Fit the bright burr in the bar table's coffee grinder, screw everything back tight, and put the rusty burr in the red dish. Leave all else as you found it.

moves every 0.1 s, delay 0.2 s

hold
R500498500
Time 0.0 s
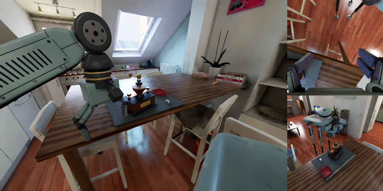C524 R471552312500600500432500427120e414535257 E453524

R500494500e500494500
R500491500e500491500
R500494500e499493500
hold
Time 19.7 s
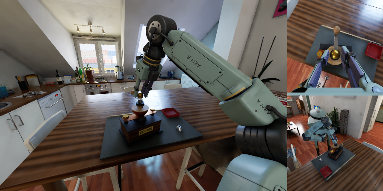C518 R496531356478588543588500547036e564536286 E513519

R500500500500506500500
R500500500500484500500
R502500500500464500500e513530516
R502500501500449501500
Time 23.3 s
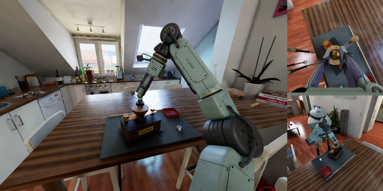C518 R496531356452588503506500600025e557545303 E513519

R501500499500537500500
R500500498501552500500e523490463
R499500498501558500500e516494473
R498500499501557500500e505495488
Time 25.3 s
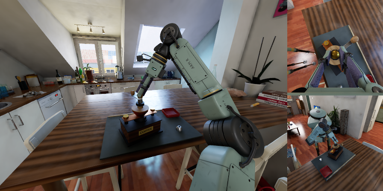C518 R496531356452588503506500600026e557545303 E513519

R500500499500537500500
R500500498500551500500e522489464
R499500498501558500500e516494473
R499500499501558500500e505495488
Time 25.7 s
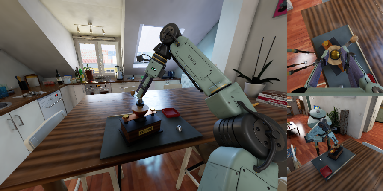C518 R496531356453588511523500597036e561539294 E513519

R499500500501558500500e494487493
R498499500500555500500e485483500
R499499499500543501500e483489510
R499500500501530501500e486497515
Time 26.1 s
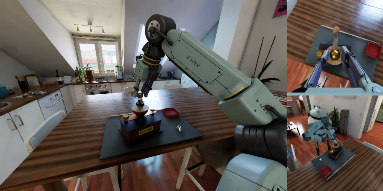C518 R496531356479588543589499546036e564535286 E513519

R500501501500516500500
hold
hold
R500500499500490501483
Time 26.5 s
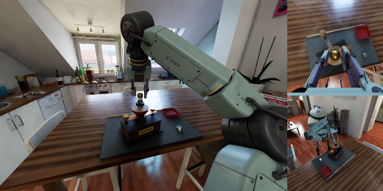C518 R495531355500587549600500500036e558532290 E513519

R500500499500478501500e511521510
R501500500500462500500
R501500501500449500500
R501500501500442500500e506529518
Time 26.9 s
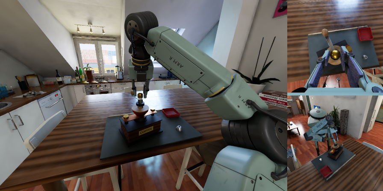C518 R495531355493588548599500515029e560536292 E513519

R500500501500442500500e500514511
R499500501500441500500e491505513
R499500501500444501500e482499517
R498500501500456501500e483491509
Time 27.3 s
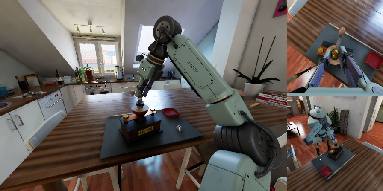C518 R496531355461588528559500581025e562547299 E513519

R498499500500472501510e490483497
R498500499500495500500e502485487
R498500498500516500500e513490479
R500500499500537500500
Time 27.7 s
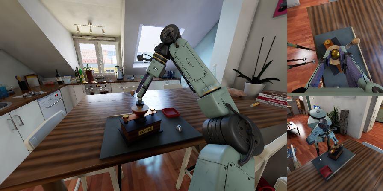C518 R496531356452587500499500600026e556543302 E513519

R501500499500551500500e522490464
R500500498500557500500e515492472
R498499498501558500500e505491483
R498499500500559500500e494486492
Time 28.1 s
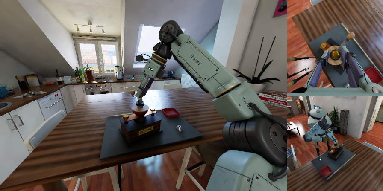C518 R496531356457588521543500590035e563539291 E513519

R499500500500556501500e486484501
R499500500500545501500e483490510
R499500500501529500484e486498515
R500500500500506500500
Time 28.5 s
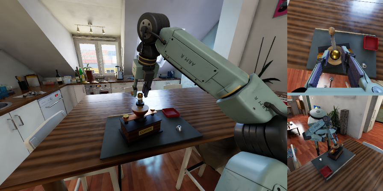C518 R495531355487588546596500528035e562533287 E513519

R501500500500484500500e506517512
R502500500499464500500
R501500501499449500500
R501500501500442500500e506529518
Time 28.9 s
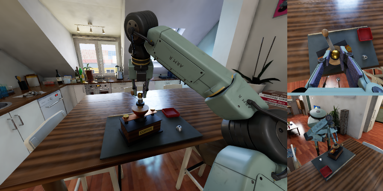C518 R495531355493587548599500514026e560536292 E513519

R501500501500442501500e500515512
R500500501500442501500e492506513
R499500501500445500500e483499516
R499500501500455501500e483490509
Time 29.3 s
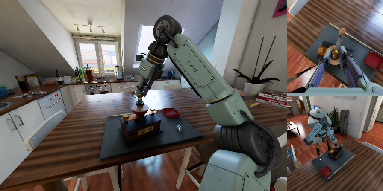C518 R496531356461588528559500581025e562546299 E513519

R499500500500471501511e490483497
R498500499501495500500
R499500499500517500500e513490479
R500500499500537500500
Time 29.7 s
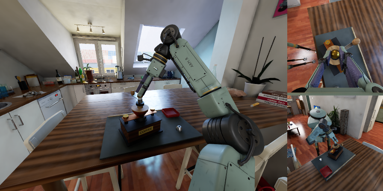C518 R496531356451587499498500600026e556543302 E513519

R501500498500551499500e522489464
R500500498500557499500e515494475
R498500499501559500500e505493484
R498500499501558501500e495488492
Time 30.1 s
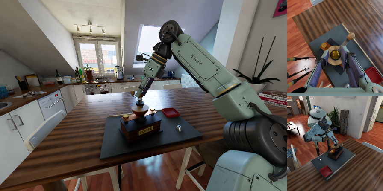C518 R496531356457588520543500590036e563539291 E513519

R499499499500556501500e486483500
R499499500500544501500e483488509
R499500500500530500500e485496514
R500501500500516500500
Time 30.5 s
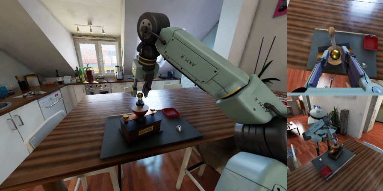C518 R495531355487587547596500527036e562534287 E513519

R500500500
hold
hold
R500500501499490500483
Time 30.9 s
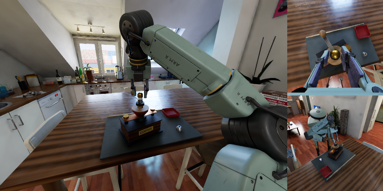C518 R495531355500587549600500499036e558532290 E513519

R500500501499478500500
R501501502499462500500e512531518
R501501501500449500500
R501501502500442500500e506529519
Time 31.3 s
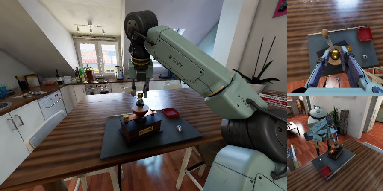C518 R495531355493588548599500514029e559535292 E513519

R500501502500442500500e500514511
R500501502500442501500e491506514
R500501502500444501500e482499517
R499501502500455501500e483489508
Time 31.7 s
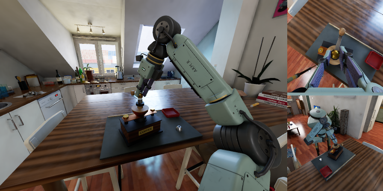C518 R496531356462588528559500580025e562547299 E513519

R499501501501472500511e490481495
R499501500501494500500e502484486
R499501500500516500500
R500499499500537500500
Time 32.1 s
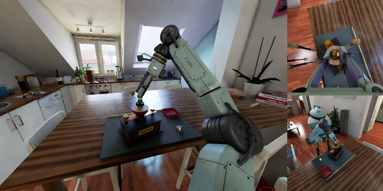C518 R496531356452587499498501600026e556543302 E513519

R500499498500552499500e523489462
R499500497501557499500e516493473
R498500499501558500500e506494486
R499500500500559501500e495488492
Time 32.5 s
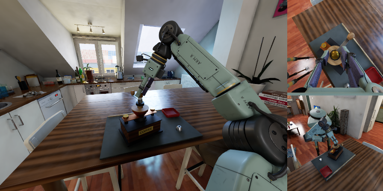C518 R496531356457588520543501590036e563538291 E513519

R499499500500556501500e485485501
R499499499500544500500e482490511
R499500500500529500483e485498516
R500501501500506500500
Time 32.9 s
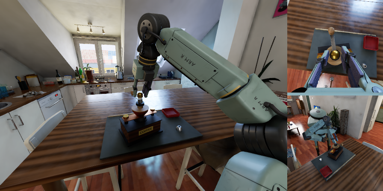C518 R495531356486588546596500528036e562533287 E513519

R501500500500484500500e506516512
R501499500500463500500
R501500500500449500500
R501500501500442500500e506529518
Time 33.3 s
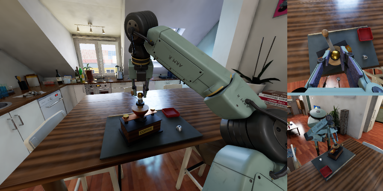C518 R495531356493588548599500514026e559536292 E513519

R501500501500442500500e499514512
R501500501500442500500e490505513
R500500501500444500500e482497515
R500500501500457501500e484488507
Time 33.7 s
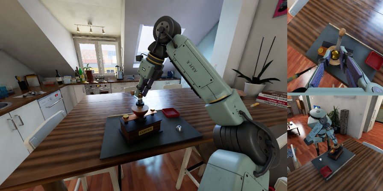C518 R496531356461588528559500581025e562547300 E513519

R500500501500472501510e490481495
R500500500500496500500
R500500499501517499500e513489478
R500500499501537499500
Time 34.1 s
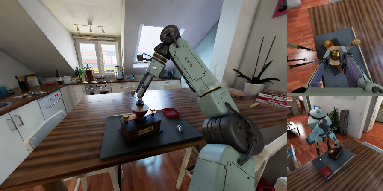C518 R496531356451587498498501600026e556543302 E513519

R500500499500551500500e523488462
R499500498500558500500e516493473
R499500499500559500500e505495487
R499500500500557500500e494492498
